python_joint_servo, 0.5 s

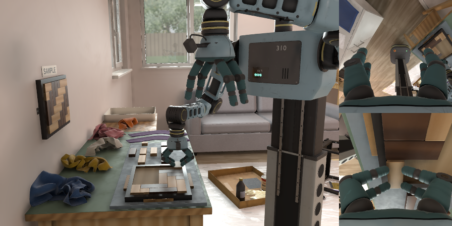R joints -23 31 -2 122 28 -94 57, 302 -299 37, 0 0 -100, 77 -63 0, 20, tips 19 -18 109, 19 18 108, -19 18 108, -19 -18 108. L joints 104 19 -87 64 -82 102 -45, 560 109 396, 0 0 -100, 0 -100 0, 112, tips 19 66 131, 19 -66 131, -19 -66 131, -19 66 131. Torso joints 818. Camera 1074 537 491, -65 -74 -20, -75 66 -2
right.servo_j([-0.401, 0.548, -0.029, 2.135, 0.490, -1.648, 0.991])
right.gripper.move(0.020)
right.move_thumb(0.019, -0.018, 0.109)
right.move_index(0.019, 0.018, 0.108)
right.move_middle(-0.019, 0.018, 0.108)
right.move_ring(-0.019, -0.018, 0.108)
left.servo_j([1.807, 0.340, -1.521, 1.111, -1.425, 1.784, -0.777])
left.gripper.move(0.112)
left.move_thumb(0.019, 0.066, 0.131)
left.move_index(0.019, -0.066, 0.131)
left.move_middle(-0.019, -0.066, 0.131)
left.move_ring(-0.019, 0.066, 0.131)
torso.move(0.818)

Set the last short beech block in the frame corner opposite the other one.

right.servo_j([-0.405, 0.540, -0.045, 2.112, 0.473, -1.618, 0.989])
right.gripper.move(0.005)
right.move_thumb(0.019, -0.012, 0.105)
right.move_index(0.019, 0.007, 0.100)
right.move_middle(-0.019, 0.010, 0.103)
right.move_ring(-0.019, -0.010, 0.102)
